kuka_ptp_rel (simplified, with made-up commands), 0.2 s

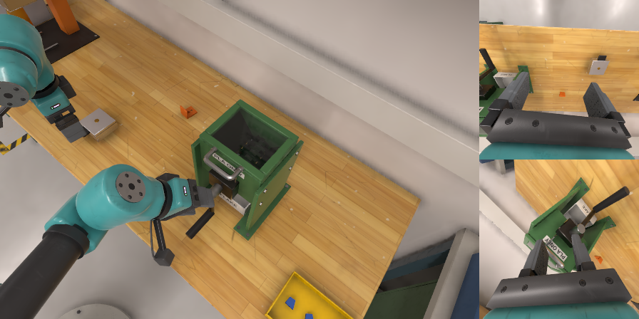R joints -26 24 100 -65 49 3, 687 -126 319, 63 -21 -75, -62 45 -65, 43. L joints -21 20 82 -19 85 24, 581 209 354, 0 0 -100, 0 100 0, 94. Camera 568 -329 879, 39 34 -86, 73 -68 6

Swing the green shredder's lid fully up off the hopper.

R: PTP_REL {A1 0.75, A2 0.19, A3 1.58, A4 -7.23, A5 -4.60, A6 -0.42}
R: GRIP(37.7)
